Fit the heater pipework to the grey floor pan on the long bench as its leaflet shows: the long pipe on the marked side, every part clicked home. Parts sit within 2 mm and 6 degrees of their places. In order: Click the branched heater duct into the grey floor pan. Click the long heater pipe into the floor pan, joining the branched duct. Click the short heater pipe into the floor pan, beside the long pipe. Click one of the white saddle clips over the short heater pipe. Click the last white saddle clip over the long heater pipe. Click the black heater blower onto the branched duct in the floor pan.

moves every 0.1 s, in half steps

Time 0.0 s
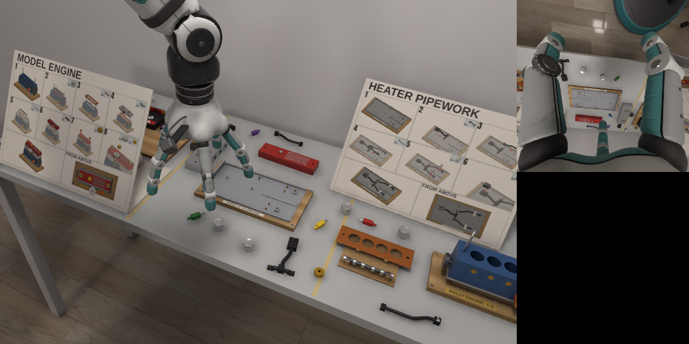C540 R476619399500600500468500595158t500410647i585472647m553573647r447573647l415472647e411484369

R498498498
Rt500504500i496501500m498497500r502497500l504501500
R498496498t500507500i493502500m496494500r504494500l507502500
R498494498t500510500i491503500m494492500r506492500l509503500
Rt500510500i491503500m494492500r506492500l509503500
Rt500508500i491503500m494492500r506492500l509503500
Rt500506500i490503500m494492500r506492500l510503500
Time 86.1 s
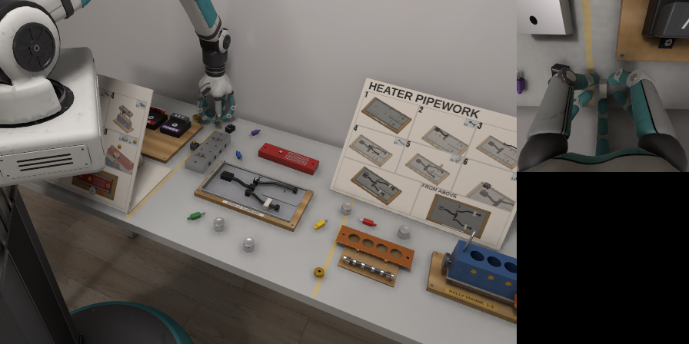C540 R473677537500600500477500597038t500473647i525492646m516522646r484522647l475492646e445537475

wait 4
Rt500504500i497501500m498498500r502497500l503501500
Rt500507500i494502500m496495500r504494500l506502500
Rt500505500i491503500m494492500r503496500l506502500
Rt500505500i496501500m497496500r503495500l505502500
Rt500505500i499500500m497496500r503496500l505502500
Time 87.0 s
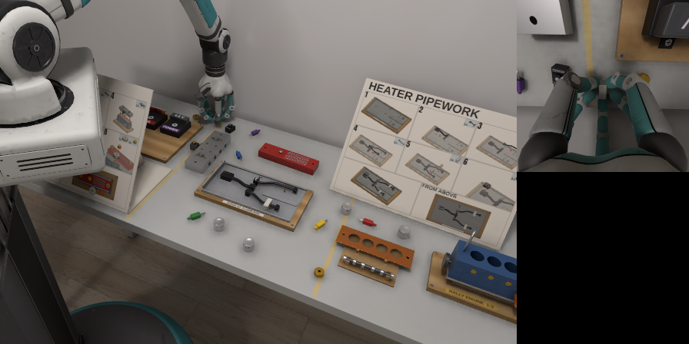C540 R473677537500600500477500597025t500480647i520494647m511516647r487517648l481494647e445537475

Rt500503498i496501498m499498498r503496497l503501498
Rt500504497i492502496m497496497r505494496l505501497
Rt500502498r504496497l502501498
R498490498i493501497m499499499
R498478498i494500498
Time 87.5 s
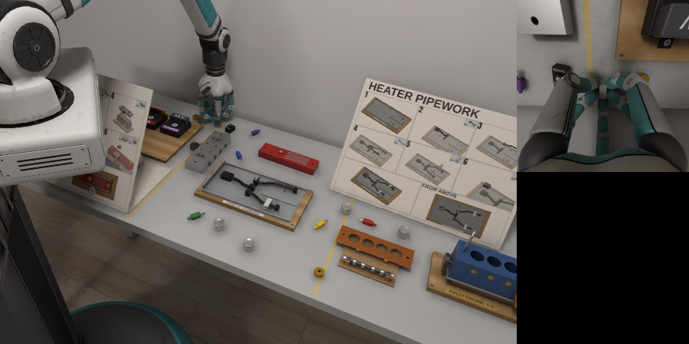C540 R473676537500600500477500597021t500480646i519495646m509512644r488517647l485495644e445537475

R497466495
R496456491
R495456487
R496464489
R498476491
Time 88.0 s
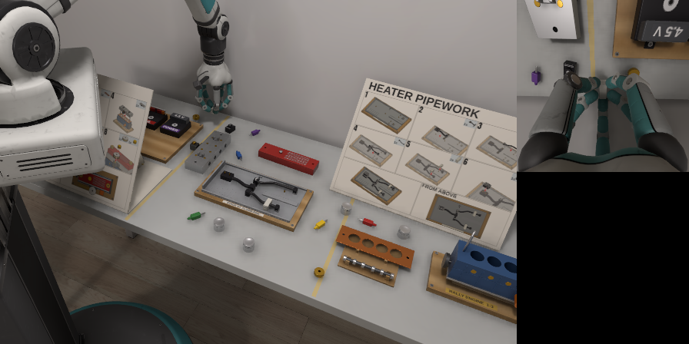C540 R472666535500600501477500597021t500480646i519494647m509512644r488517647l485496644e443528472

R497488495
hold
hold
hold
R510490484
R522482466
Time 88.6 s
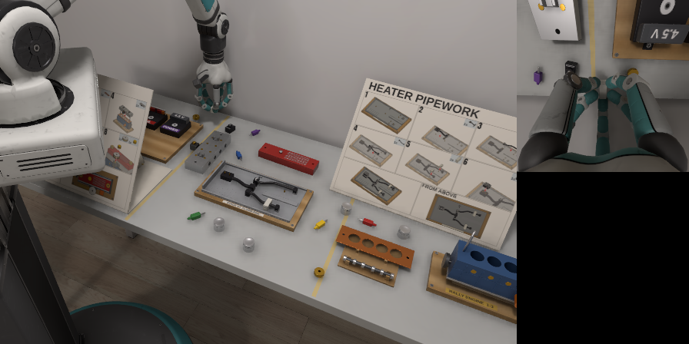C540 R473665534500600500477500597021t500480646i519494647m509512644r488517647l485496644e444526471

R532474447
R541468433
R552464417
R559464406
R562470401
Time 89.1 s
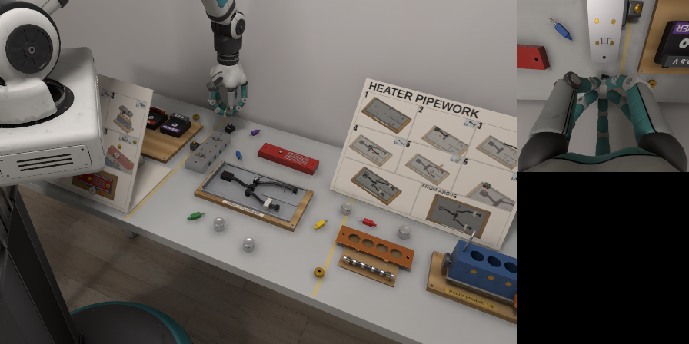C540 R485657515500600501477499597021t500480646i519494647m509512644r488517647l485496644e450515461

R564476399t500503499i493500497m500499500r504495497l501500500
R565484397498502500500r503496497
R565490397m500500501l500499500
R565496397m500500499l500500499
R565500397i493500497m500501500r503497498l499500500
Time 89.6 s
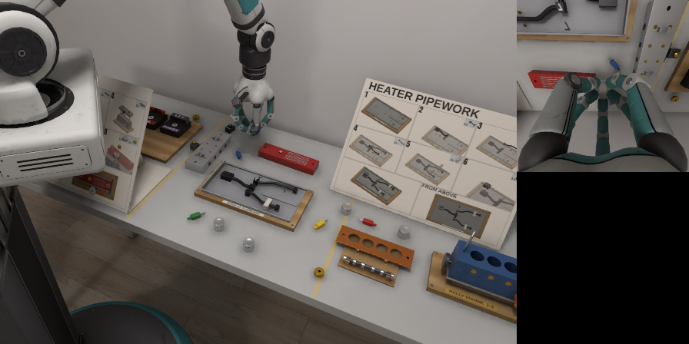C540 R501654491500600500478500598021t500480647i519494647m509512644r488516646l486495644e460508446

R565508397m500500499r503496498l500500499
R562516399m500500501r503497498l499500500
R559524404m500499500r503496498l501500500
R555526414t500504498i492500496m499499500r504495498
R544526430r503496498
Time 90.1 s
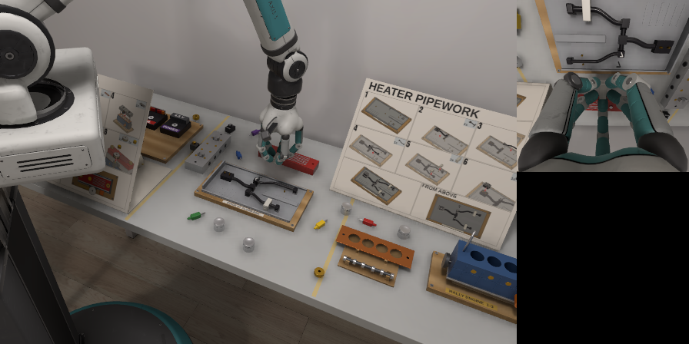C540 R518658464500600500478500598021t500480647i519494647m509512644r488517646l485495644e472510434

R532524445t500503498i493500497m500501500r503497498l499500500
R520520465498502500500
R510518482
R504516491498500500500r503496498
R501516494
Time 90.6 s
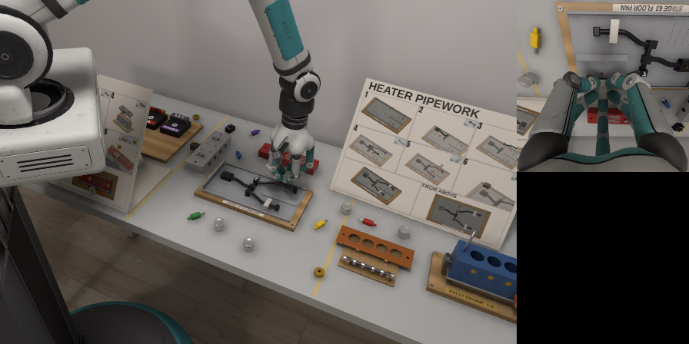C540 R524665454499600499479501598021t500480646i519494646m509512644r488517646l485495644e477515431

R501514496498500500500
R501512496
R498506498
hold
hold
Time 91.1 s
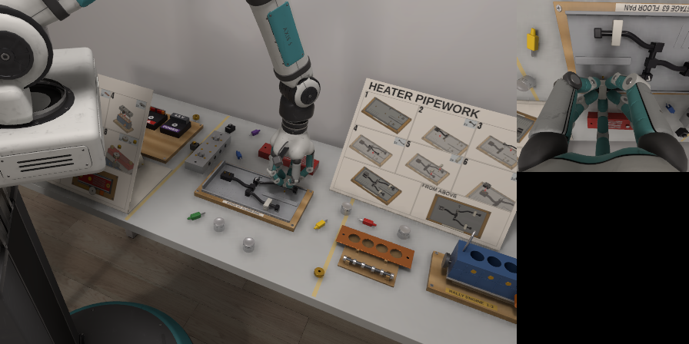C540 R525668454499600498479502598021t500480646i519494646m509512644r488517646l485495644e478517431

hold
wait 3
R498506498
R499514496
R499516496
R498512498
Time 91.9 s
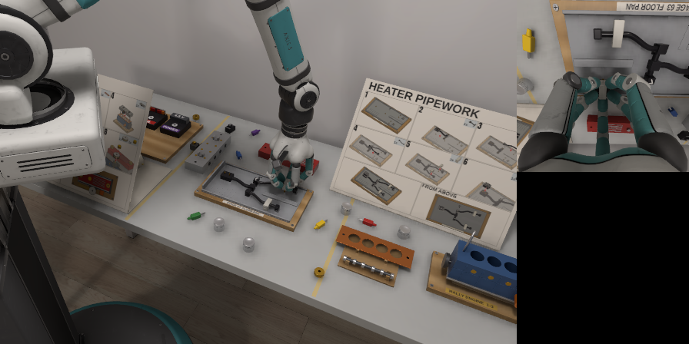C540 R525670453500600498479502598021t500480646i519494646m509512644r488517646l485495644e479519432

R498508498
R498504498
hold
Ri493499497r504495497l501500500
Rt500504499i492499497m499499500l502501500
Rt500504498i492500496m499498499r505494496l502501499
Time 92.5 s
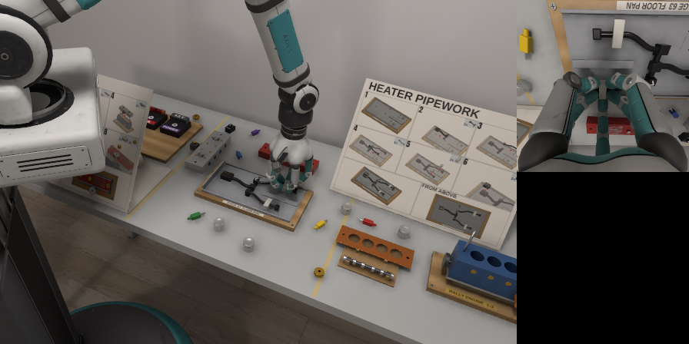C540 R524671453500600498479502598021t500480646i519494646m509512644r488517646l485495644e479520432

Rr505494497
hold
R498500498
Ri493499497m500501501r503496498l499500501
Ri492499496r504495497l500500501
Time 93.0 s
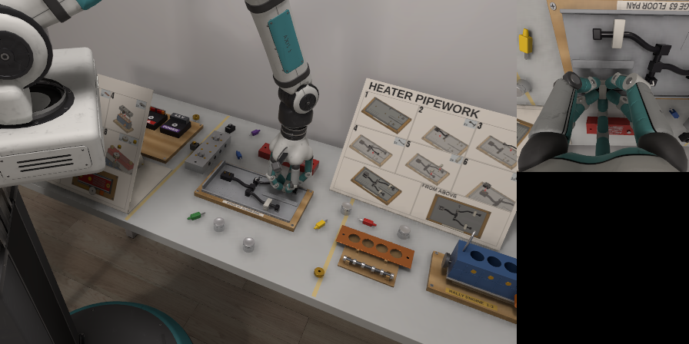C540 R525671453500600498479502598020t500480646i519494646m508511643r488516646l486496643e479520432

Rm500500501
Rl501500500
R498502498500500502500t500503499i494500498r503496498
Rt500501500i498500500r501499500l500500499
Rt500499500i501500500m500501500r500501500l499500500
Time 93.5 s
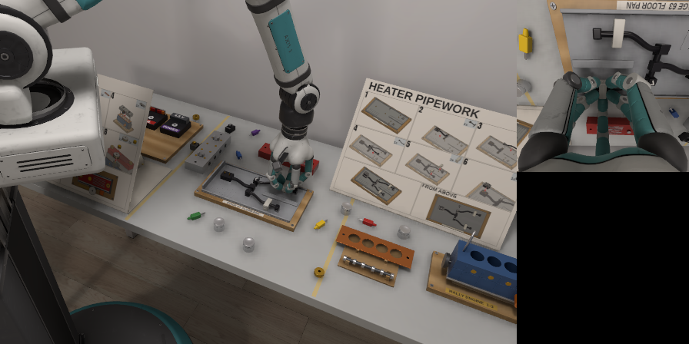C540 R525671453499600498479502598020t500480646i520494646m508511644r488516646l487495643e480520432

Rr500501500
Rt500499499m501502500r499501499l498500500
Ri501499500r499501500
R498500498t500497500i503499500m503504501r498503500l495499501
Rt500496500i503498499m504505501l494498501
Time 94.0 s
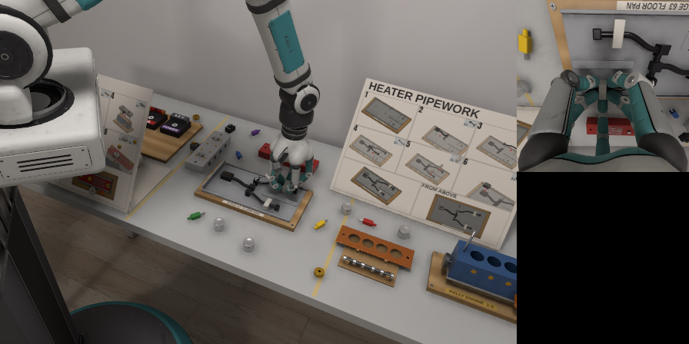C540 R525672453499600498479502598025t500477646i522493646m509512643r486519646l485495643e480520432

Rt500498500i502499500m504506502l494498502
Rl495498502
Rm503504502l495499502
hold
Rl496499502
Rm502503502
hold
R498498498l496498503
R499486496502502498500
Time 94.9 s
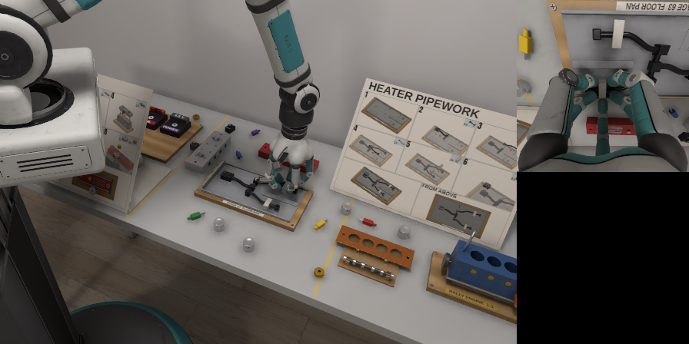C540 R524671453499600498479502598031t500475646i524492646m512516644r485520646l481494644e480520432

R499474496505502497500
R499478496l498499501
Rt500499501m501502501l498500500
Ri501500500m502502501r499501500
R500498500t500501500i499500500m501501501r501499500l500500501
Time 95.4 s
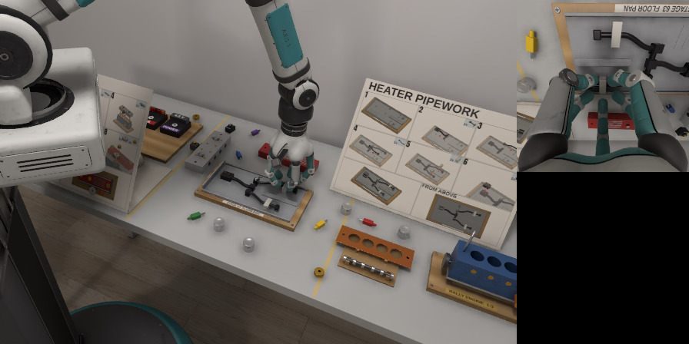C540 R524668453500600500480500598034t500474647i524492646m514519646r485521646l477493646e478517431

Rt500505500i496501500m498497501r503496500l504501501
Rt500508500i492502500m496494501r505493500l508502501
Rt500510500i490503500m494492500r506491500l510503500
Rt500510500i489504500m494491500r506491500l506502500
Rt500505500i495502500m496495500r503495500l506502500
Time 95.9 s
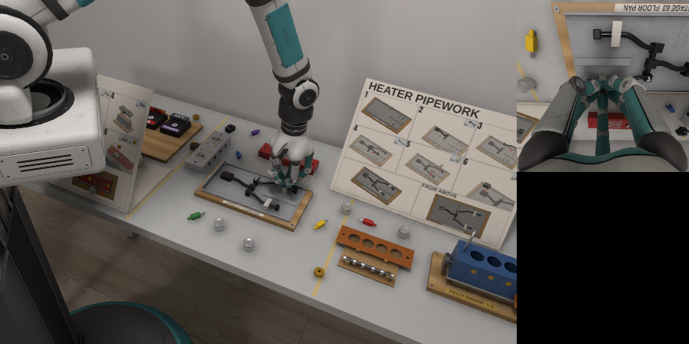C540 R524668453500600500480500598011t500487647i513496647m508511647r492511647l486495647e478517431

Rt500504500i495502500m497496500r503496500l505502500
Rt500504498i494502497m496495497r504495497l507502497
R498500498t500502500i498501499m499498499r502498499l503501499
R498506498
R500512498t500501500i499500500
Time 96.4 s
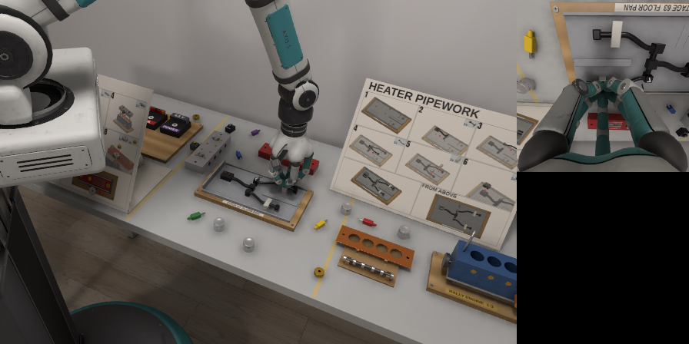C540 R524669453500600500480500598007t500489647i512496647m507509647r493509647l489496648e478518431

R500516498
R498520498
R498526498i498501499r500499500
R497534497i497501499
R498540498
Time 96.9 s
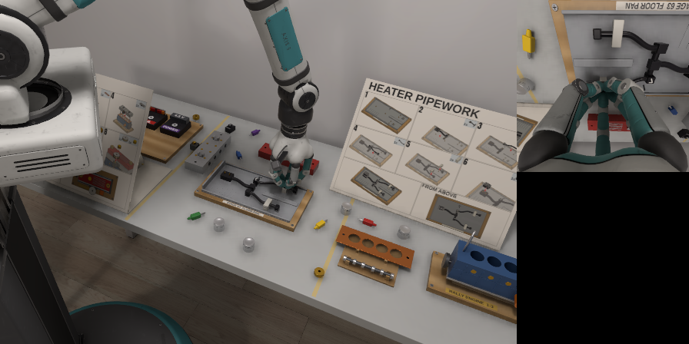C540 R525670453501600500480500598006t500489647i512496647m508509647r494509646l489496648e479519431

R498546498t500501500
Ri496501500
Rr499498501
R497546497502500500500t500501500
R504502501500500500500m499499499l501500499
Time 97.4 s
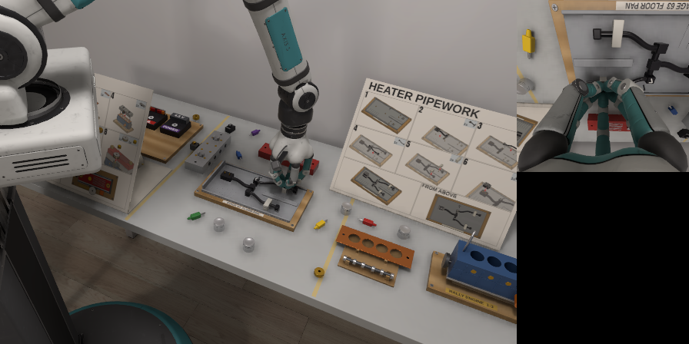C540 R525670453500600500480500598006t500489647i511497647m508510647r494509647l488497648e479519431

hold
Rt500501499r499499500
Rt500500499i499500499r500500499
hold
hold
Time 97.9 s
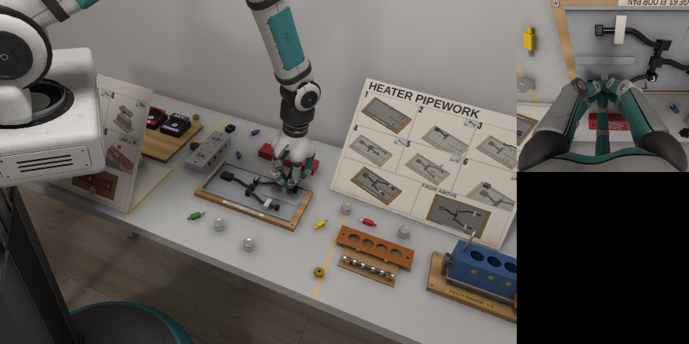C540 R526670454500600500480500598008t500488647i510497647m507510647r493509647l488496648e479519431

R497482495t500501500r501499500l502501499
R494462501500498500500i498501499m499498499r501499499l503501498
R482452525500484500500t500496500i502499500m501502500r498503500l498500499
R467452550500470500500t500488500i511496500m506509500r493510500l490497500
R455456576500456500500t500483500i516495500m510513500r490514501l484495500
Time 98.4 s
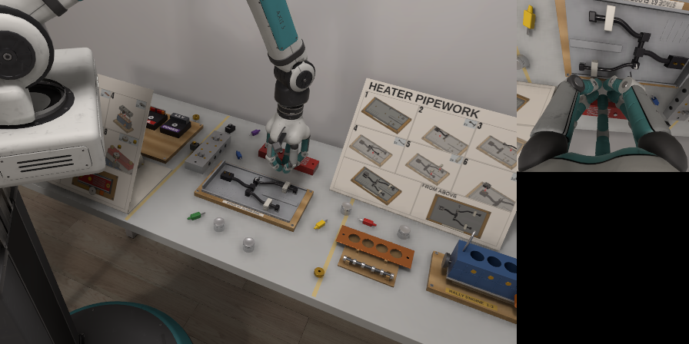C540 R522661459500600500469501595015t500483647i514495647m509512647r491512646l486495647e474512433

R444462590500448502500i515495500m509512500r491512500
R438474597500444502500l491497500
R440482600502444500500
R440492602502444500500
R438498601502444500500
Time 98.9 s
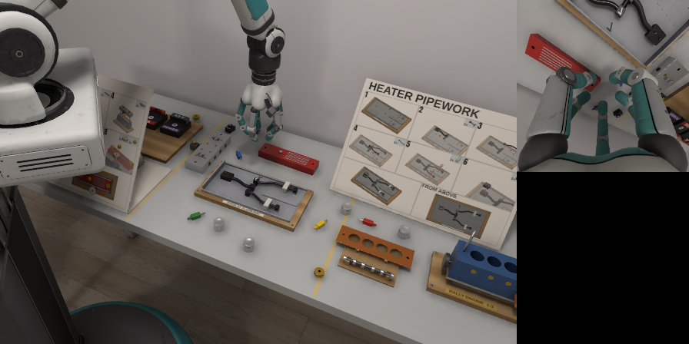C540 R505655489500600499423501564043t500471647i528491647m518524647r482524646l472491647e462510446

R438508599502444500500
R438514599502446500500
R441520596500446502500
R444524590500448502500
R453526576502456500500
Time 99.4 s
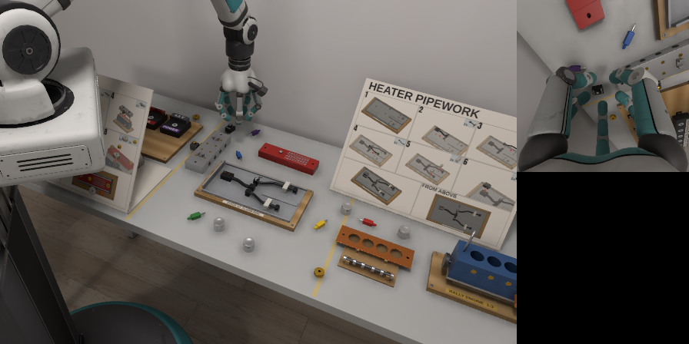C540 R491660513500600499403500523044t500471647i529490647m518524647r482524646l471491647e454518461

R463524560502466500500
R473518539502476500500
R483510523502484500500
R492502510
R498500502502498500500
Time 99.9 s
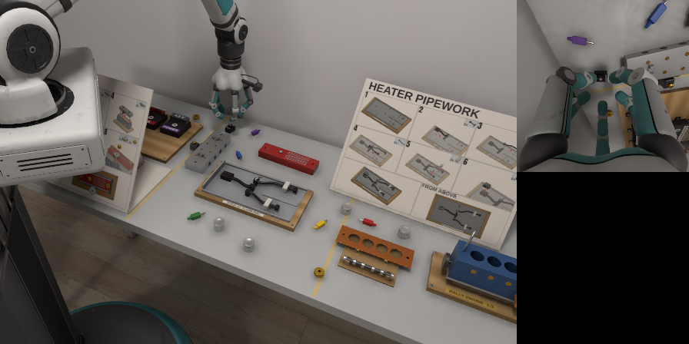C540 R485664524500600499400500502044t500471647i529490647m518524647r482524646l471491647e451524466

hold
hold
hold
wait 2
R500514498
R500532498
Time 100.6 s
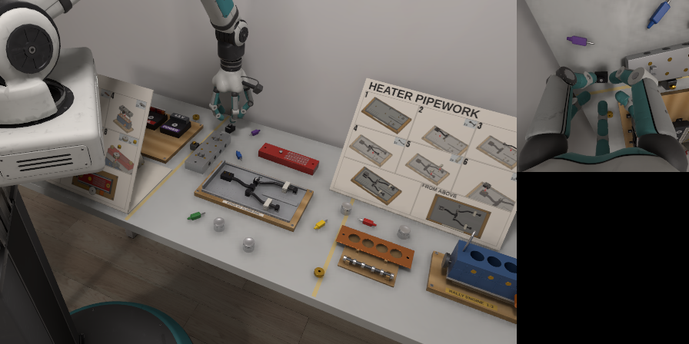C540 R485667524499600500400499502044t500471647i529490647m518524647r482524646l471491647e451525467

R500546498
R502550498500498498500
R502542498
R500528498
R498512500
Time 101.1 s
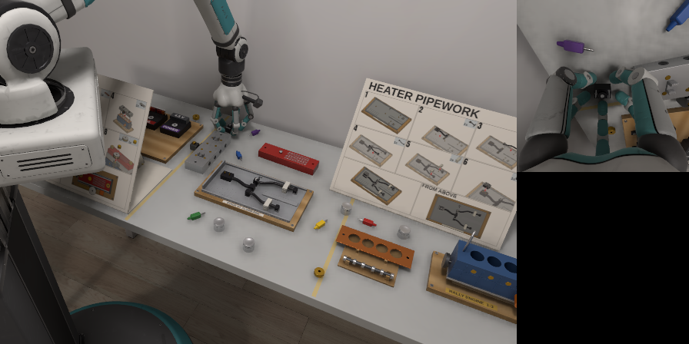C540 R486677524500600500400500501044t500471647i529490647m518524647r482524646l471491647e453534470

R498502498
hold
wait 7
Rt500504500i496502500m497497500r502498500l504501500
Rt500506500i495502500m496495500r503496500l505502500
Rt500506500i495502500l505502500
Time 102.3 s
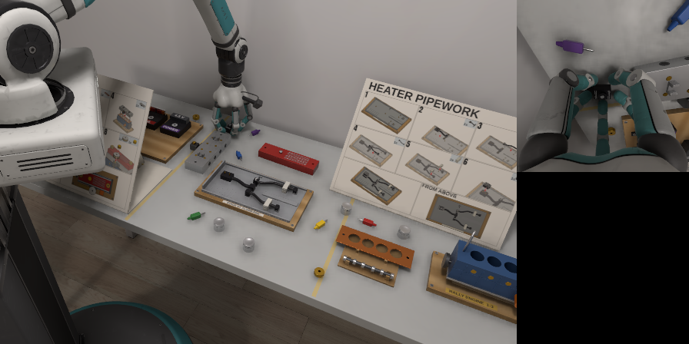C540 R486677524500600500400500501036t500475647i525492647m515521647r484522647l475492647e453534470

Rt500506500i494502500m496495500r503496500l506502500
Rt500506500i494502500m497495500r503496500l506502500
Rt500506500i494502500m497495500r503496500l506502500
Rt500506499i494502499m499499499r503496500l501500499
Rt500502500i494502500m499499499r503496500
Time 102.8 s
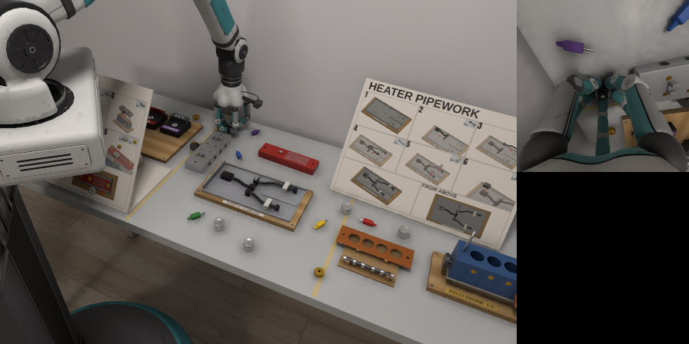C540 R486677524500600500400500501024t500483647i517494647m513518648r488516647l479493647e453534470

Ri494502500r503496500
Rt500503498i497501498m497495497r502497498l505502498
Rt500509495i491503493m492489494r506492494l512504494
Rt500513493i485505489m489485490r510487490l518506491
R498492498t500509495i489505493m491488493r508489493l514505493
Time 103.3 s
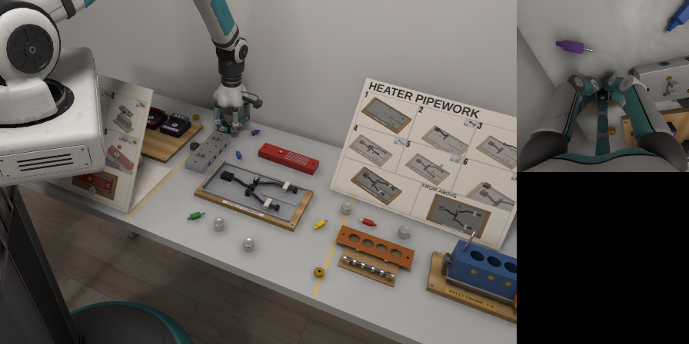C540 R486677524500600500400500501020t500485646i514494645m512516646r489515646l481494646e453534470

R498478498t500508496i491505495
R498466498m491489493
R498456500
R498456498
R500462498
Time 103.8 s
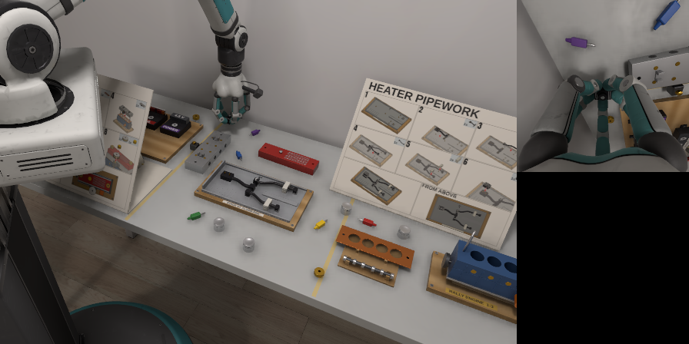C540 R485668524500600500400500501020t500485646i514494646m512516647r489515646l480494646e451528468

R500476498
R498488498
Ri491506495m490490493
hold
hold
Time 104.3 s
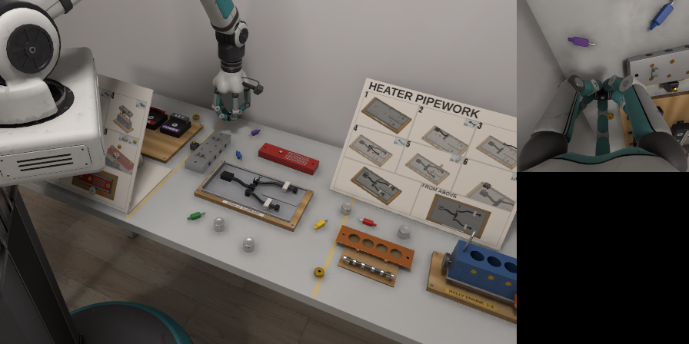C540 R485666524500600500400500501020t500485646i514495646m512516647r489515646l480494646e451526467

R500490482500512500500
R500480461500524500500i492506494r508488492
R500468441500538500500
R498460422500550500500
R500456406500560500500i491506495m490488493r509487492
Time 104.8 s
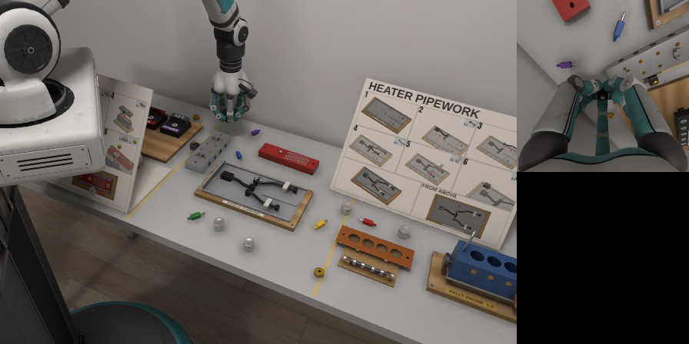C540 R486659510500600500406500533020t500485646i514495645m512517647r488515646l480494646e451516461

R500458394500568500500t500510495i489507494m489487492r510486491l516506492
R500468385500572500500t500511494i488508492m488486490r511485489l517507490
R498482383500572502500i487508491m487485489r511484488l518507490
R500500384500570502500
R500512385498568500500r511484489
